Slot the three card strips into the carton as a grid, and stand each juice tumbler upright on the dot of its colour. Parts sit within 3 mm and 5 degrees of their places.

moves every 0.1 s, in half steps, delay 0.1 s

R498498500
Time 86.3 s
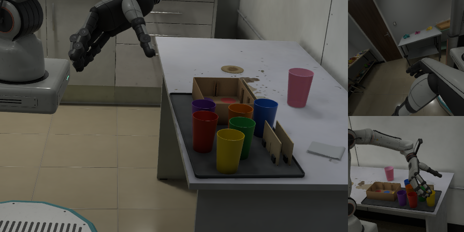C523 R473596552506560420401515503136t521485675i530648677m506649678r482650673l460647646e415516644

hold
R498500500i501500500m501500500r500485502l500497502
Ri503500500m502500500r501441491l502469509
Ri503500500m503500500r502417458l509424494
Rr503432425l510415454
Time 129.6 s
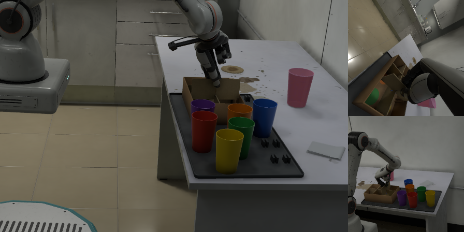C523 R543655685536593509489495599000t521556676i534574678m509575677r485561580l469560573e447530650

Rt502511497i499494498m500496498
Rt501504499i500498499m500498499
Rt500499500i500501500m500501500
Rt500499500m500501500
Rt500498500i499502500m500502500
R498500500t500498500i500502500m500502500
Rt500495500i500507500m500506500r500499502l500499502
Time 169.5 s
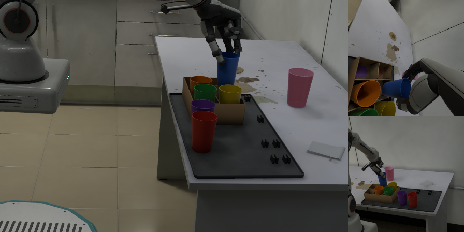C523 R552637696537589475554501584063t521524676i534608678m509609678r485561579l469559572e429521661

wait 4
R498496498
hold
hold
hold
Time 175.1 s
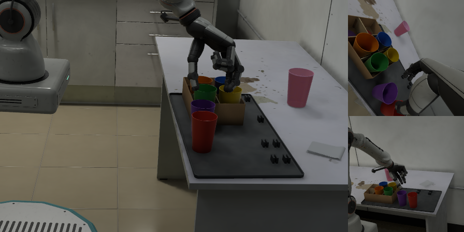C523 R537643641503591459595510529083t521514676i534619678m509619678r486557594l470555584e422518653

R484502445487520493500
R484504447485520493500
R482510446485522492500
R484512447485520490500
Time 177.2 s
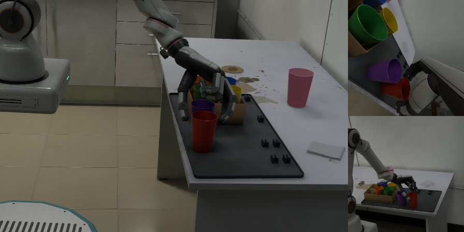C523 R531659621500583444600500501083t521514676i534619678m509619678r486557594l470555584e433522652

Rt500503500i500498500m500497500
Rt500509500i500492500m500491500
Rt500512500i500488500m500488500
Rt500511500i500489500m500494500
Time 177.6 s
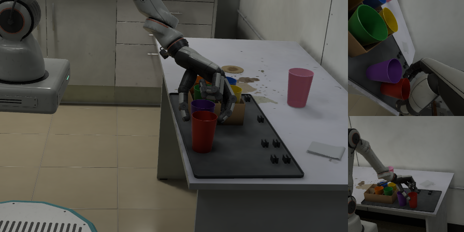C523 R531659621501583444600500502072t521520677i534614678m509612678r486557594l470555584e433522652

Rt500502500i499500500m500499500r500500499
Rt501505499i499501499m500498498r500500496l501501497
Rt501508499i499499499m500496498l501501496
Rr500500496
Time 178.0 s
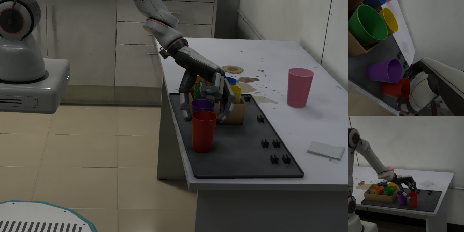C523 R531659621501583444600500502066t522523676i533610678m509611678r486557592l470556582e433522652

Rt500509499i500495500m500493499r500500496l501501496
Rr500500496
Rr500501496l500501497
R500496500r500501496l500501497
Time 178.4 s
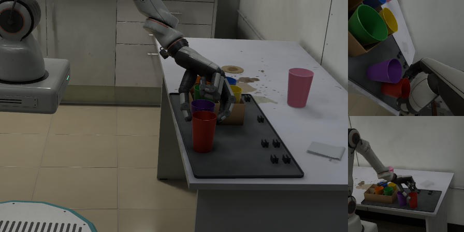C523 R531659621501583444600500502064t522524676i534609678m509609677r486557587l470557578e433522652

R500478500
R498456498r500501496l500501497
R498428498
R496408500
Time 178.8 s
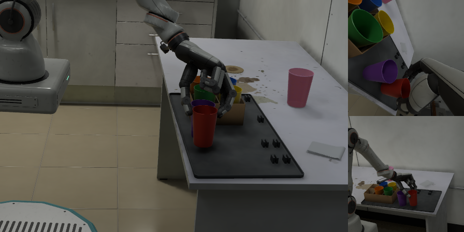C523 R531653621501583444600500502064t522524676i534609678m509609677r486558582l469559574e429520652

R499396508t499509499r499502498l500501498
R502398518500498500500
R507414544500492502500
R509432571500488502500
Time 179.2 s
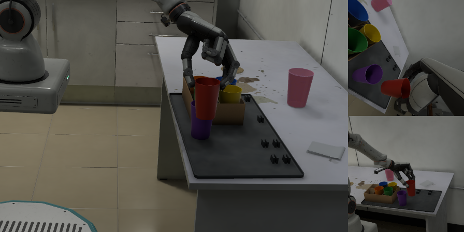C523 R532632624502583444600500503063t521524676i534608678m509609677r486560580l469560572e415516653

R514454591500486500500
R516470599500486500500
R517482601500484502500
R517490605500484502500
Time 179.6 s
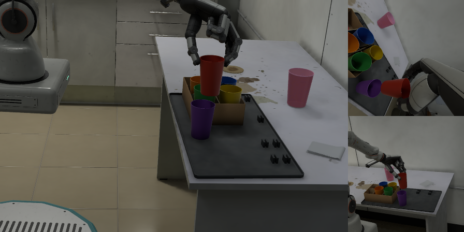C523 R535623643508583444599500514063t521524676i534608678m509609677r486560580l469560572e410515655

R517496603502484500500
R517502601502482500500
R517504601502482500500
R517504603502484500500
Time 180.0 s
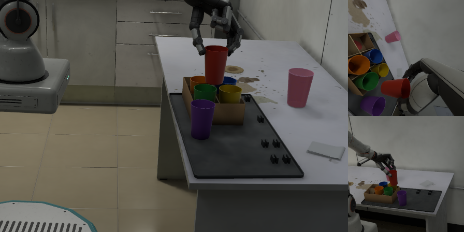C523 R540622666514582445596501526063t521524676i534608678m509609677r486560580l469560572e413515658

R517506601502484500500
R517506601502482500500
R517506601502482500500
R517506601502482498500
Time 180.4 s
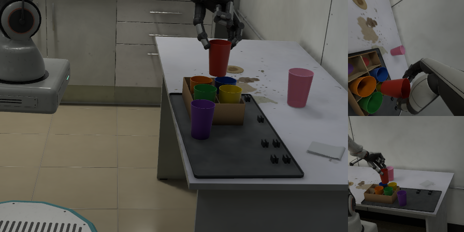C523 R544624688520582447593501538063t521524676i534608678m509609677r486560580l469560572e419518664

R517510601502482498500
R516516597502484500500
R515532585502486500500
R513546565504488500500
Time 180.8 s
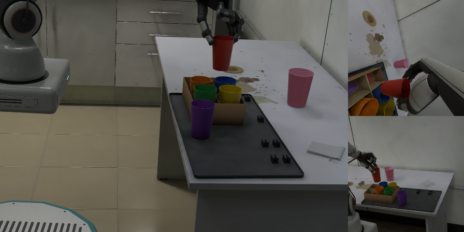C523 R548627710527582450587501548063t521524676i534608678m509609677r486560580l469560572e426521672

R506548534
R501538508
R498522498502498498500
hold
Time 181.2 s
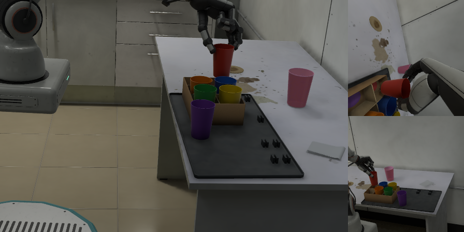C523 R550637717528583452585501552063t521524676i534608678m509609677r486560580l469560572e432525677

hold
hold
hold
hold
R500514496
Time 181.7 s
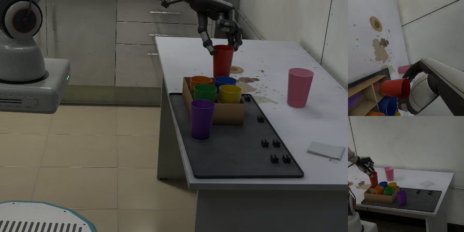C523 R550637717529583452585500552063t521524676i534608678m509609677r486560580l469560572e432525677

R498534496502500502500
R498558496
R498570498
R498568498
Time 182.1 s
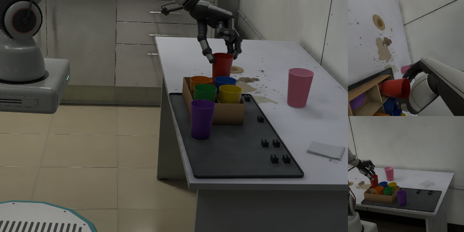C523 R550646716528583453585501552063t521524676i534608678m509609677r486560580l469560572e435527679

R498552498
R498536498
R498524498
R498510498
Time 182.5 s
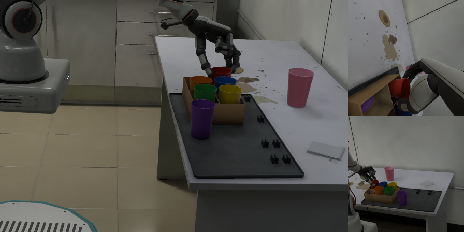C523 R550657716528583453585501552063t521524676i534608678m509609677r486560580l469560572e440532682

R498502498
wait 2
Rt501505500i500499500m499497500
Rt501500500i500501500m500499500
Rt500499500m500501500
Rt500498500i500502500m500502500
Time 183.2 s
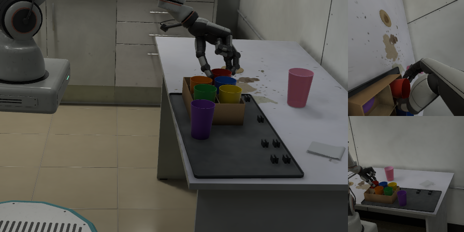C523 R549658716528583453585501552066t521523676i534610678m509610678r486560580l469560572e441532683

Rt500498500i500502500m500502500
Rt500498500i500503500m500503500
Rt500494500i500506500m500506500r500500504l501498504
Rt501495500m500504500r500498505l500498504
Rr500496506l501497508
Rm500501500r500498508l500499505
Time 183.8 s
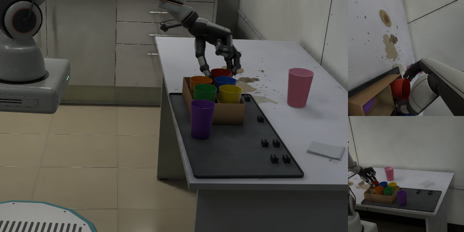C523 R549658716528583453585501552078t521517677i534616678m509616678r486559583l469558575e441532683

Rl500500504
Rr500501505l501500502
Rr500500503l501500502
Rl501500502
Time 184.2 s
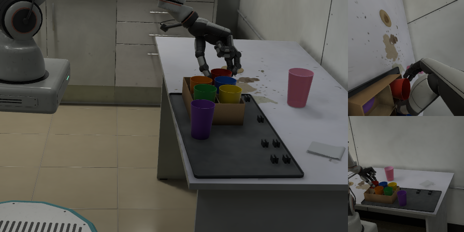C523 R549658716528583453585501552079t521516676i534617678m509617678r486557591l469557581e441532683

Rr500500502l500500502
R498488498l500499502
R498468498
R494450485500502500500t500498500i500503500m500502500l501499501
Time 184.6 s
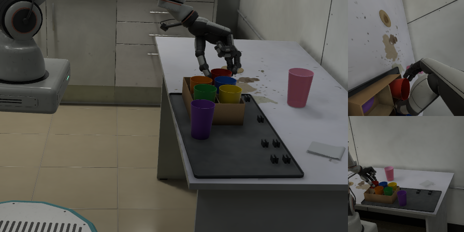C523 R549657716528583453585501552080t521516676i534617678m509617678r486557594l469556584e441532683

R490438461500506500500
R483446433500512500500i500502500
R479464412500516502500
R476484402500516502500
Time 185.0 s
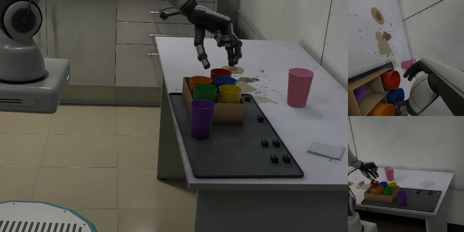C523 R547646707526583451588500547083t521515676i534619678m509619678r486557594l470555585e434526677

R475492398498518500500
R475496396498518500500
R475496398498518500500
R475496398498518500500
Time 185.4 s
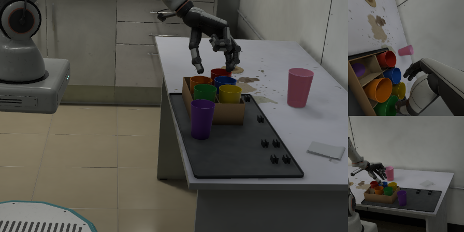C523 R541644685519584449593500536083t521514676i534619678m509619678r486557594l470555585e428521668

R475498396498518500500
R475500398498518500500
R475500398498518500500
R475504400498518500500
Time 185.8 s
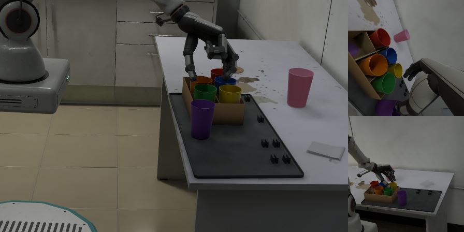C523 R536644663513584447597500524083t521514676i534619678m509619678r486557594l470555585e423519662

R478508406498516500500
R480514424498514500500
R487516449498508500500
R493514475496504500500
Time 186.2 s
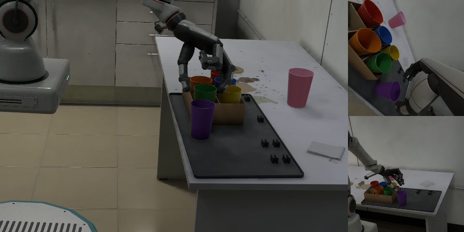C523 R531646645507584446599500513083t521514676i534619678m509619678r486557594l470555585e421517658

R497508490
hold
R498498500500500500500
hold
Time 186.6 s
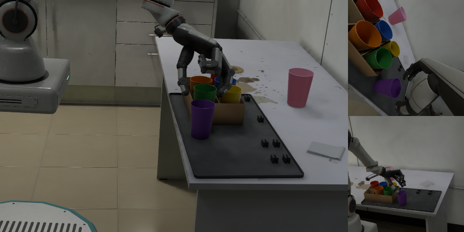C523 R531648643506583444599501512083t521514676i534619678m509619678r486557594l470555585e423518657

hold
R500512500
R500526500
R500538500
R498540500
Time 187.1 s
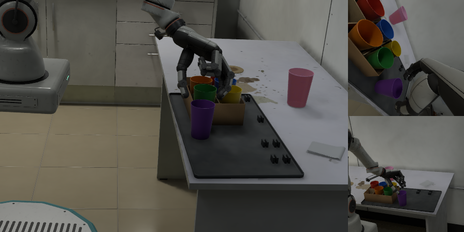C523 R531651643506583444599501512083t521514676i534619678m509619678r486557594l470555585e425519658

R498536498
R498526498
R498514498
R498504500
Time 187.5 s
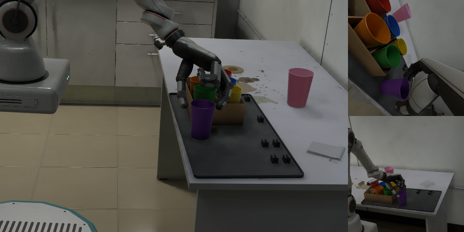C523 R531658643506583444599501512083t521514676i534619678m509619678r486557594l470555585e431521659

hold
Rt500503500i500497500m500497500
Rt500509500i500492500m500492500
Rt500512500i500488500m500488500
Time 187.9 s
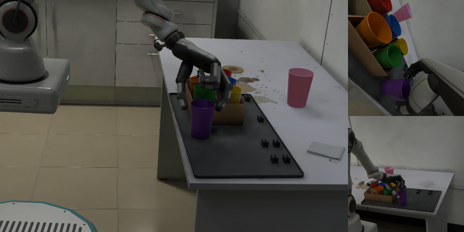C523 R531659643506583444599501512080t521516677i534617678m509617678r486557594l470555585e431521659

Rt500501500i500499500m500498500
Rt500502500i500499500m500499500r500500498l500500499
Rt500507499i500499499m500498499r500500496l501500496
Rt501511499i499495500m500495499r500500496
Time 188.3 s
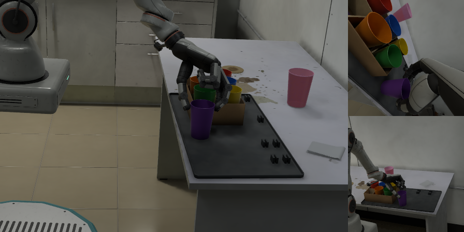C523 R531659643506583444599501512068t521522677i534611678m509612678r486557593l470555584e431521659

Rr500500496l501501496
Rt500509499i500495500m500493499r500500496l501501496
Ri500494499r500500496
Rr500501496l500501497
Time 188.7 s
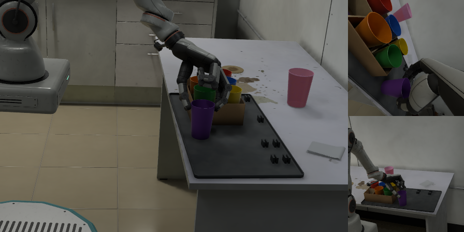C523 R531659643506583444599501512064t522525676i534609678m509610678r486557588l470556578e431521659

R498494498t500509499r500501496l500501497
R498478498
R498454500r500501496l500501497
R498426504502498500500
